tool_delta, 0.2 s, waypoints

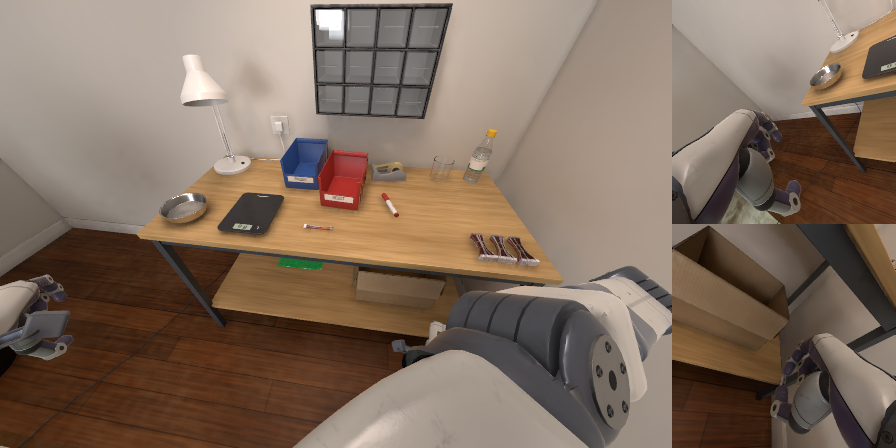R 288 718 262, 14 98 14, 44 -19 88, 7, tips 17 31 107, 18 62 108, 6 45 62, -10 43 56, -22 42 51. L -436 354 166, -19 94 28, 53 34 -78, 39, tips 15 -10 115, 15 -84 117, 6 -43 74, -10 -40 66, -21 -39 60. Head -38 42. Camera 1262, 0 67 74, 100 0 0

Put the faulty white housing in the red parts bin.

R542482465498502492493t500505498i501495498m500500500r500500500l501499501 L500500500500500500499t500500500i500500500m500500500r500500500l500500500
